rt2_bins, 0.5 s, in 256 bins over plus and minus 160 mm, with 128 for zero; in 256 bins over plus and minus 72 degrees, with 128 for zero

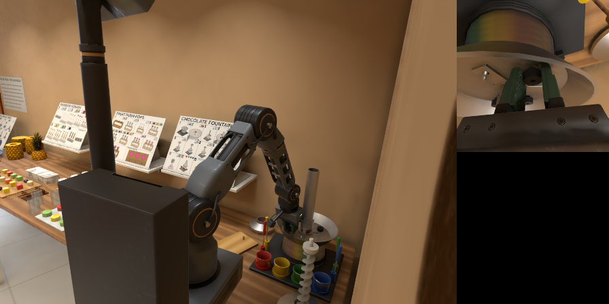R 517 -169 135, 30 -9 -95, 29 96 0, 24. Base. Camera -481 -359 727, 86 42 -28, 44 -90 4

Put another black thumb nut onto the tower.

0 110 105 149 128 128 128 216 128 128 128
